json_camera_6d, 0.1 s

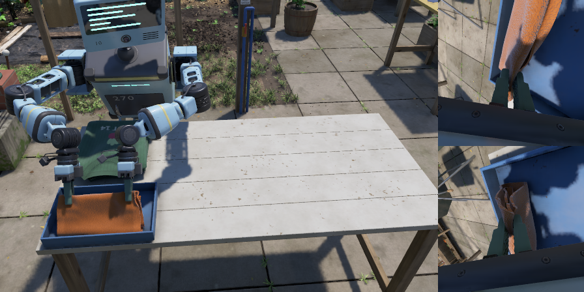R -498 181 1198, 3 100 6, -6 -5 100, 9. L -303 172 1209, 2 100 4, -6 -3 100, 9. Base. Camera 1798, 0 -78 -63
{"right": {"position": [-0.498, 0.181, 1.198], "rotation": [-0.998, 0.035, -0.059, -0.061, -0.054, 0.997], "gripper": 0.009}, "left": {"position": [-0.303, 0.172, 1.209], "rotation": [-0.998, 0.025, -0.060, -0.061, -0.034, 0.998], "gripper": 0.009}, "base": [0.000, 0.000, 0.000]}

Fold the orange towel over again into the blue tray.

{"right": {"position": [-0.499, 0.181, 1.216], "rotation": [-0.998, 0.036, -0.058, -0.061, -0.080, 0.995], "gripper": 0.006}, "left": {"position": [-0.304, 0.172, 1.226], "rotation": [-0.998, 0.022, -0.052, -0.054, -0.069, 0.996], "gripper": 0.005}, "base": [0.000, 0.000, 0.000]}
